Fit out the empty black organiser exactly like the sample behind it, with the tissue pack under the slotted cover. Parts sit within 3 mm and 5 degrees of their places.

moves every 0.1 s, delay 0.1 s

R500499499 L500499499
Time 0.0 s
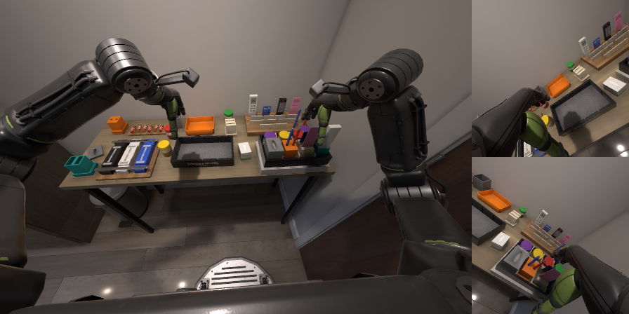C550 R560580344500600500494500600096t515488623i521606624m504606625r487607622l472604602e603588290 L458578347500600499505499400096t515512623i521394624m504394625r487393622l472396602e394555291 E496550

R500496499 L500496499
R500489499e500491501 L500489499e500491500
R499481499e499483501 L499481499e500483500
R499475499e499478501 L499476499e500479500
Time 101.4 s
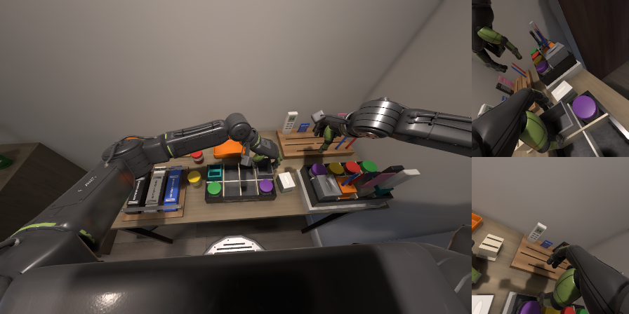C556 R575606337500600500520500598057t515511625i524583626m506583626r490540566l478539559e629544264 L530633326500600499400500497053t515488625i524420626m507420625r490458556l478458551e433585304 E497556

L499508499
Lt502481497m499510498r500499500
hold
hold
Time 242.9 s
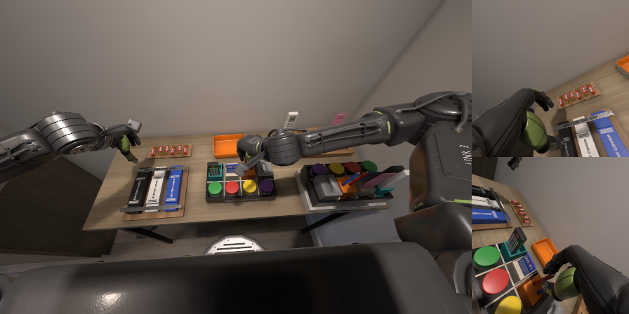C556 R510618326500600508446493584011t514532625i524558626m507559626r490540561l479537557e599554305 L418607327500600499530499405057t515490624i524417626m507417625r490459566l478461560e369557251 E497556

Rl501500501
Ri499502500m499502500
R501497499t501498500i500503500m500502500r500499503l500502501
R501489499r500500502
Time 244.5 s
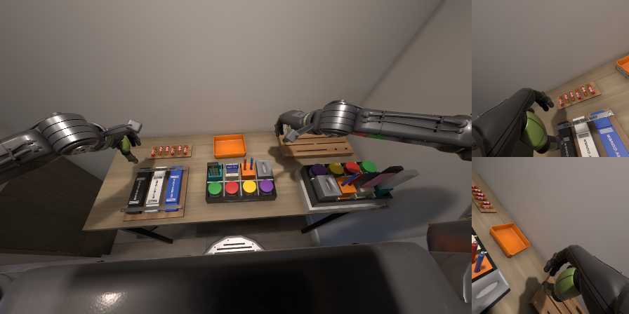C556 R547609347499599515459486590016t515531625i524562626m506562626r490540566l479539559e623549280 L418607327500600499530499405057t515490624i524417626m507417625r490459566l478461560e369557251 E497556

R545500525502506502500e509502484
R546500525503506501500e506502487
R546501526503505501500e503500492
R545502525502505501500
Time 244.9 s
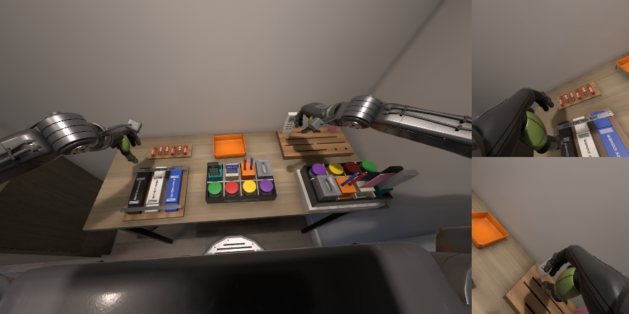C556 R567610358498598518468482593016t515531625i524562626m506562626r490540566l479539559e627550272 L418607327500600499530500405057t515490624i524417626m507417625r490459566l478461560e368557251 E497556

R544500524502506501500
R545500525503506501500
R546500525503505502500
R545501525502505502500
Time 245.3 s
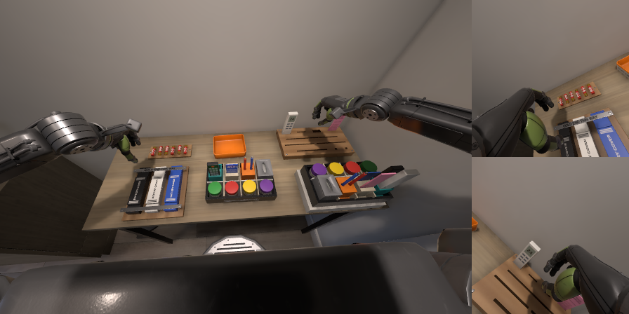C556 R588610370497598522476478595016t515531625i524562626m506562626r490540566l479539559e628550270 L418607327499600499530499405057t515490624i524417626m507417625r490459566l478461560e368557251 E497556

R545501525502506501500
R545500526503506501500e493501514
R545501525503505501500
R543501524503505501500
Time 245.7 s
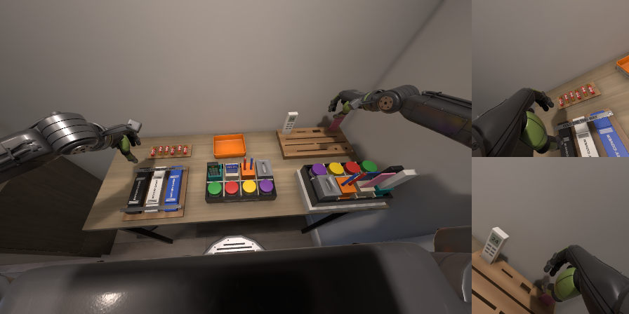C556 R608611382497597525485475596016t515531625i524562626m506562626r490540566l479539559e626551274 L418607327499600499530499405057t515490624i524417626m507417625r490459566l478461560e368557251 E497556

R539504522502505501500
R526510514
R511516505
R503512500501501499500
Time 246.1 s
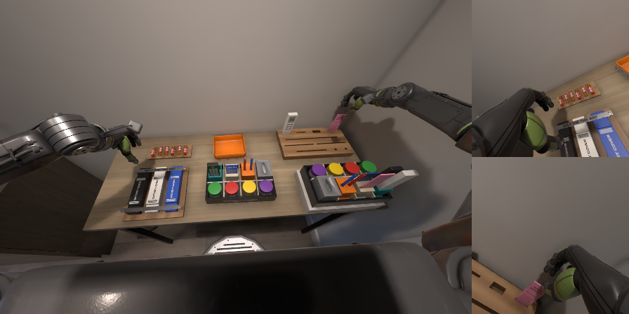C556 R624614391497596528491472596016t515531625i524562626m506562626r490540566l479539559e621557281 L418608327499600499530499405057t515490624i524417626m507417625r490459566l478461560e368557250 E497556

R500503499
hold
R499498499500500500500
R499500499
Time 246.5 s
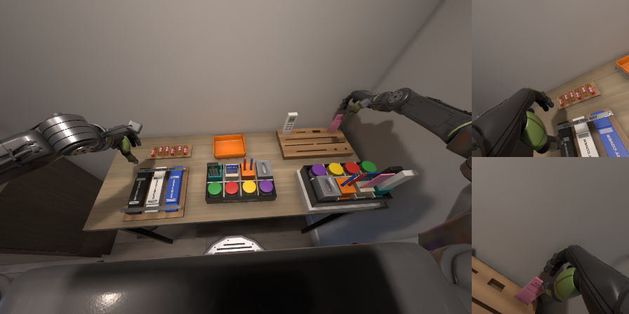C556 R625618391498596528492471595016t515531625i524562626m506562626r490540566l479539559e621559282 L418608327499600499530499405057t515490624i524417626m507417625r490459566l478461560e368557250 E497556

R500507499501501500500
R501514500503503499500
R501517499
R500515499
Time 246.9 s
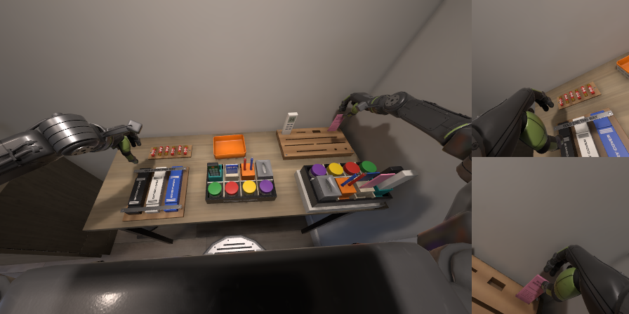C556 R626620391498596529493471595016t515531625i524562626m506562626r490540566l479539559e621561282 L418608327499600499530499405057t515490624i524417626m507417625r490459566l478461560e368557250 E497556

R500508499
R499501499
hold
hold
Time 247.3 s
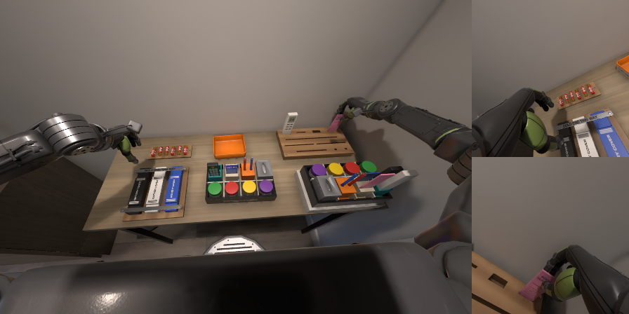C556 R626626391499595531494469595016t515531625i524562626m506562626r490540566l479539559e620564283 L418608327499600499530499405057t515490624i524417626m507417625r490459566l478461560e368557250 E497556

hold
hold
R498498499
hold
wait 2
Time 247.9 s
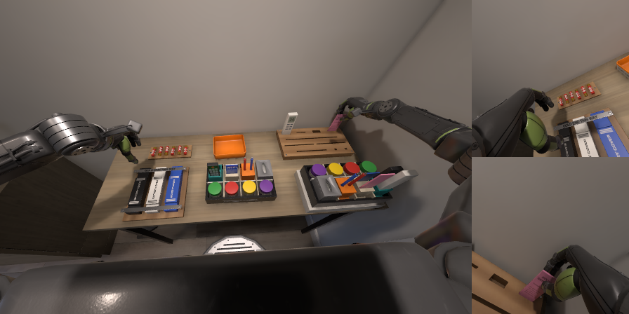C556 R625626391499595531494469595016t515531625i524562626m506562626r490540566l479539559e620563283 L418608327499600499530499405057t515490624i524417626m507417625r490459566l478461560e368557250 E497556

Rt500506500i500494500m501494500
hold
Ri500493500m500494500
Rt500505500i500493500m500493500
Rt500505500i500494500
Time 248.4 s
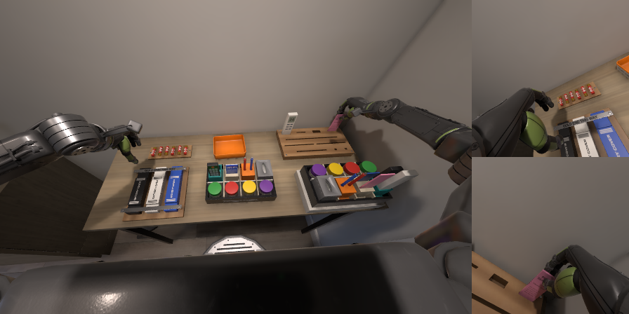C556 R625626391499595531494469595004t515537625i524556626m506556626r490540566l479539559e620563283 L418608327499600499530499405057t515490624i524417626m507417625r490459566l478461560e368557250 E497556

Rt500502499i499497499m500498499
R499499498t501507497i498496497m499497497r500500499
Rt502513495i498494497m499495497r500500497l500500498
Rt503517494i499494497m499495497l501500497
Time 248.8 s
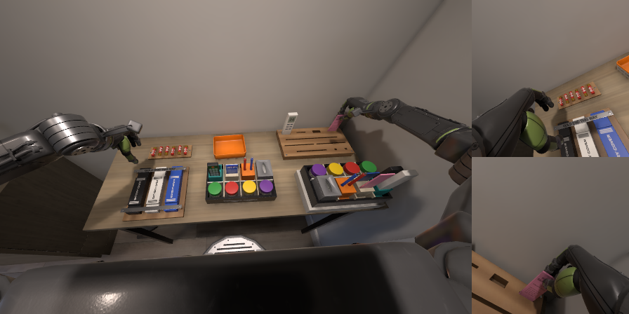C556 R625626391499595531494469595001t514537624i523552626m506553625r490540565l479539559e620563283 L418608327499600499530499405057t515490624i524417626m507417625r490459566l478461560e368557251 E497556

Rt502515495i499494497m500494497r500500497
R499493499i498493497r500500497l501501497
R499485499m500493497
R499478499r500500497l500500498
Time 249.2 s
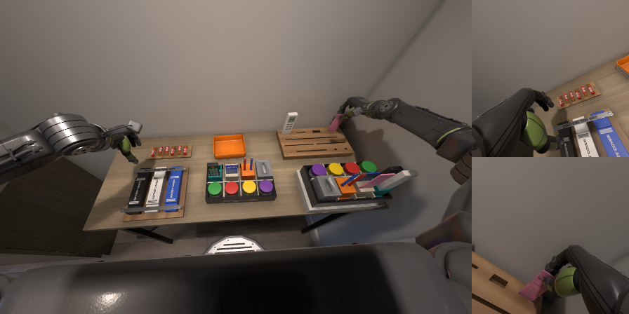C556 R625624391499595531494469595000t515539624i524553626m507553625r490540561l479539556e620563282 L418608327499600499530499405057t515490624i524417626m507417625r490459566l478461560e368557250 E497556

R499475499r500500497l500500498e503484498
R495471497
R489466494
R479468488499500500500r500501498l500501498
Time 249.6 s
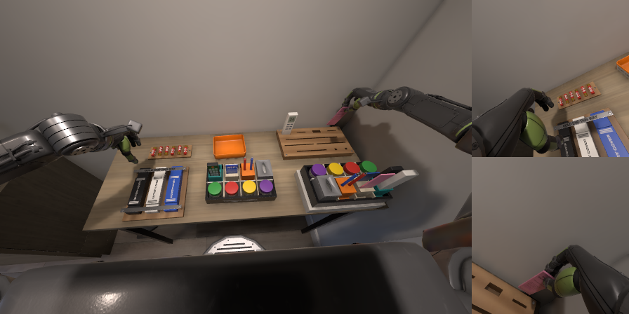C556 R624613391499595531494469595000t515539624i523553625m507553625r490540559l479539553e622556280 L418608327499600499530499405057t515490624i524417626m507417625r490459566l478461560e368557250 E497556

R465477481
R456487477498501500500
R452493476r499501499l500501499
R452495476498500500500e503496493
